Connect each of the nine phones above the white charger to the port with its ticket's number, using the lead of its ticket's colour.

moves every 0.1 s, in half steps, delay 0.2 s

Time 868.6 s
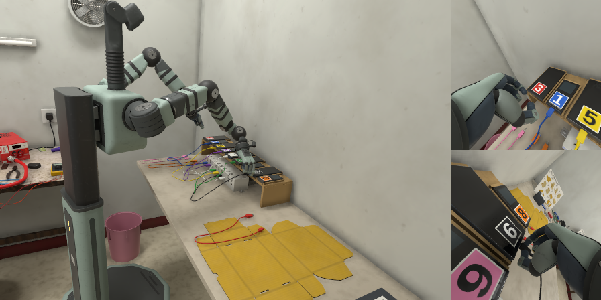C520 R539639549502599488539489409000t510531590i515549593m506538553r492536547e488549549 L481614649550587506511500401011t514477590i515444592m505464562r492466555e417523610

R511498510499506497500
R510498512498506499500
R510498512498504499500
hold
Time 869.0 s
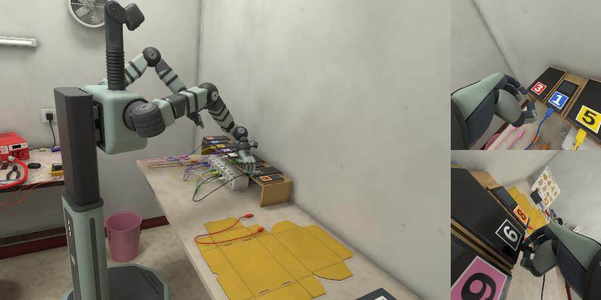C520 R540639549502599487534487407000t507533588i515548592m506538553r492536547e488552551 L481614648549587506511500401011t514477590i515444592m505464562r492466555e417523610

hold
R506498510
hold
R504498509
R503496508503498499500
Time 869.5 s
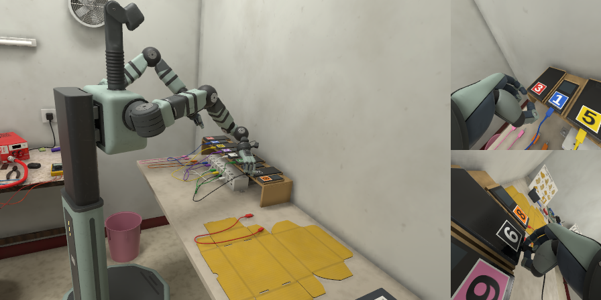C520 R540639549502599485531485406000t506534588i516548592m506538553r492536547e487554552 L481614648549587506511501401011t514477590i515444592m505464562r492466555e417523610

R501498507504498502500t512520486
R501498507504498502500
R499498506504498502500
hold
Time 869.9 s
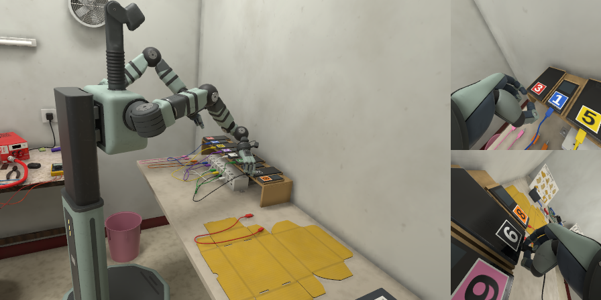C520 R540639549502599486531486406000t506534588i516548592m506538553r492536547e487553551 L481614648549587506511500401011t514477590i515444592m505464562r492466555e417523610

R498498508
hold
hold
R499498506502494501500t510517488i505479483
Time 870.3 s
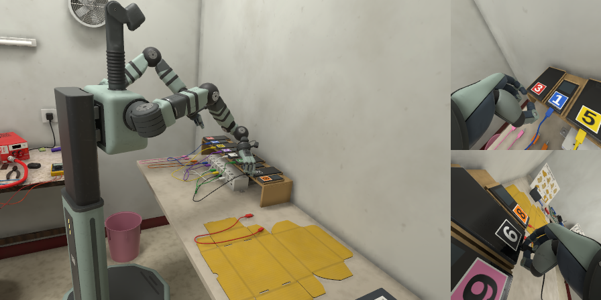C520 R540639549501599488532488406000t507533588i516548592m506538553r492536547e488551551 L481614648549587506511500401011t514477590i515444592m505464562r492466555e417523610

R497498505504490502500t509514491i504482487m500500499
R497498505504488502500t509512493i503484489
R497500505504488502500t508510494i503485491
R498500504502488501500t508510495i503486492
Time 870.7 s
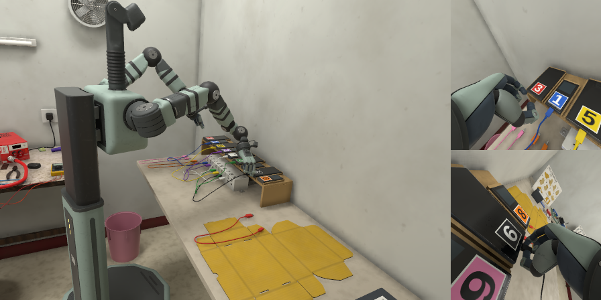C520 R539639549501599489536489407000t508532589i515548592m506538553r492536547e488550550 L481614648549587506511500401011t514477590i515444592m505464562r492466555e417523610

R498500504502488501500t506509495i502487492
R498500504502492501500t506509496i503488493
R500498504502496501500i502489493
Rt505509496i502489494
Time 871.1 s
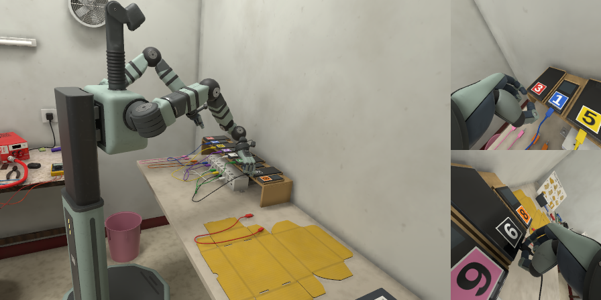C520 R539639549502600490543490410000t509531589i516548592m506538552r492536547e489547548 L481614649549587506511500401011t514477590i515444592m505464562r492466555e417523610

Rt504509496
R500500504
Ri499490494
hold
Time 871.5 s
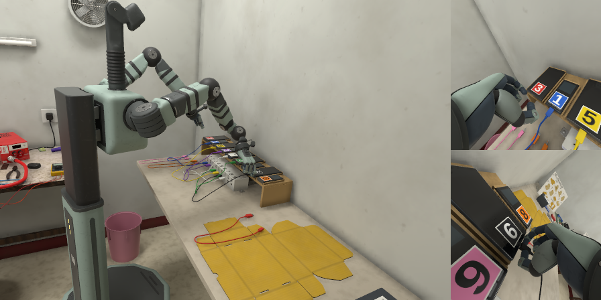C520 R539639549501600491544491411000t510531589i518548592m506538552r492536547e489546548 L481614648549587506511500401011t514477590i515444592m505464562r492466555e417523610

Rt504507497i500491495
Rt504506498i502492496
R496498503t503504498i501493496
R496500503i500494497
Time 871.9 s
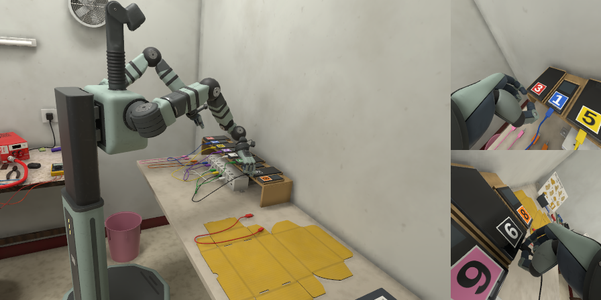C520 R539639549501600491544491411000t509531589i516549592m506538552r492536547e489546548 L481615649549587506511500401011t514477590i515444592m505464562r492466555e417523610

R497500501t503503498
Rm500500501
Rt503503499
Ri501495498
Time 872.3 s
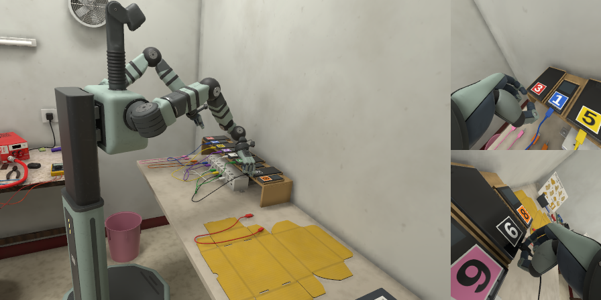C520 R539639549501600491544491411001t510529590i515549592m506538552r492536547e489546548 L481615649549587506511500401011t514477590i515444592m505464562r492466555e417522610

Rm500500501r500500501
Rt502503499i501496498
Rt500501500i500499500r500500501
R496500498t499500500i499500500m500500499r500500499
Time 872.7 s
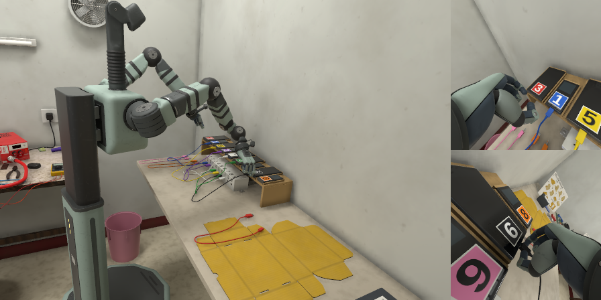C520 R539639549501600491544491411002t511529590i515549593m506538553r492536548e489546548 L481614649549587506511500401011t514477590i515444592m505464562r492466555e417522610

Rt500499500i500501500r500500499
hold
Rt500498499i500501499
Rt500497499i500503499
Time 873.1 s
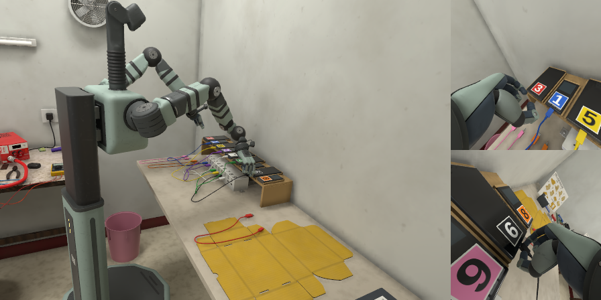C520 R539639549501600491544491411003t510528590i515550593m506538553r492536547e489545547 L481615649549587506511500401011t514477590i515444592m505464562r492466555e417522610

Rt501494500i499507499m500499503r500499502
R498498499t502496501i499505499m500500505r500499504
Rt503498501m500500505r500499504
Rm500500505r500499505
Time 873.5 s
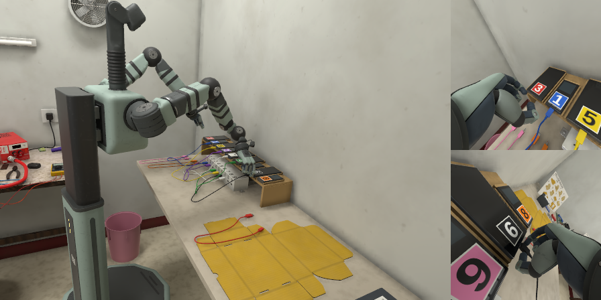C520 R539639549501600491544491411009t511524589i515555592m506537554r492535548e489545547 L481615649549587506511500401011t514477590i515444592m505464562r492466555e417522610

Ri500499500m500500504r500499504
Rt501500500m500499504r500499503
Rr500500502
R497498496
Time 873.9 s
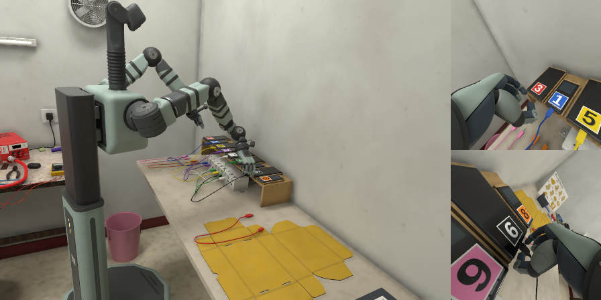C520 R539639549501600491544491411011t514523590i514556591m506537560r492534554e489545547 L481615649549587506511500401011t514477590i515444592m505464562r492466555e417522610

R494500495502500501500
R489500495505498503500
R487500494507498504500
R487502494505498503500
R491500496504498502500
